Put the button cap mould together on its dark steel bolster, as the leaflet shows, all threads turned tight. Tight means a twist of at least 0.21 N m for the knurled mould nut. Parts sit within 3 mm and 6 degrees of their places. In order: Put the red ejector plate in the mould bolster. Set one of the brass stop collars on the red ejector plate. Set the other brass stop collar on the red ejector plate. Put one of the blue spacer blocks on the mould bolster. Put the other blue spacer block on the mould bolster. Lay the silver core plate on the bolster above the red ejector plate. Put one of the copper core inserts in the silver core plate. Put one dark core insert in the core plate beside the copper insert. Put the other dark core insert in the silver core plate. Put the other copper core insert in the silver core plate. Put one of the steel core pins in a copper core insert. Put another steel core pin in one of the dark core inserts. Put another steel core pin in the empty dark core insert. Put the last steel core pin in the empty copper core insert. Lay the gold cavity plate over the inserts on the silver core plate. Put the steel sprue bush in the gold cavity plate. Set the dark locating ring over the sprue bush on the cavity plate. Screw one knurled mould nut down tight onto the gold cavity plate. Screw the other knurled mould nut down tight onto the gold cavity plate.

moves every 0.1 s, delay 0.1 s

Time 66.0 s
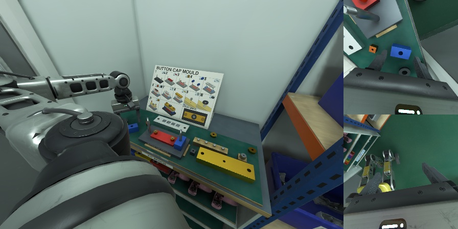C535 R573553185500600500553500415110e573531120 L449593360500600500408500460072e404529305 E558535

L500516500
L500515500
L500512500
L500507500
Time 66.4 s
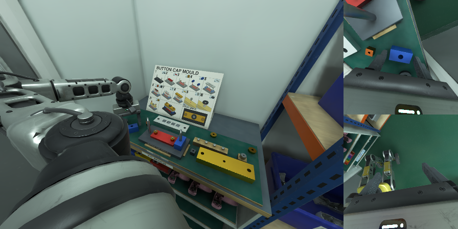C535 R573553185500600500553500415110e573531120 L449599360500600499408500460072e404530306 E558535

L500503500
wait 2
L500500500500500500460
L500500500500500500460
L500500500500500500460
hold
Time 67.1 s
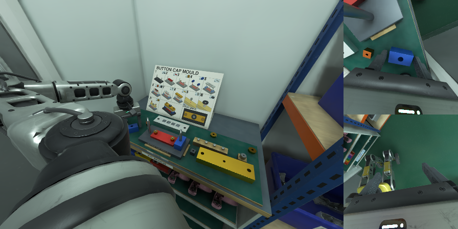C535 R573553185500600500553500415110e573531120 L449601360500600500408500460072e404530306 E558535

hold
L501500500500500500460
L500500500500500500490
L500500500501500500490
L500500500500500500490
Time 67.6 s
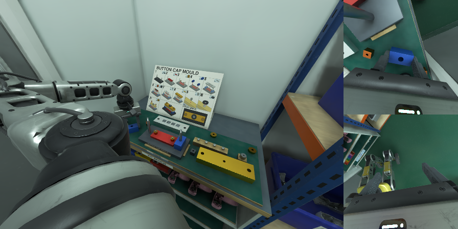C535 R573553185500600500553500415110e573531120 L449601360500600500408500460058e404530306 E558535

hold
hold
hold
hold
L500488500
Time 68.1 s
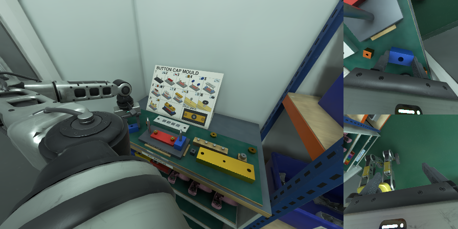C535 R573553185500600500553500415110e573531120 L449601360500600500408500460058e404530306 E558535

L500474500e497500494
L501457499e499498496
L505445498500497500500e499495497
L518443493500486500500e503492505
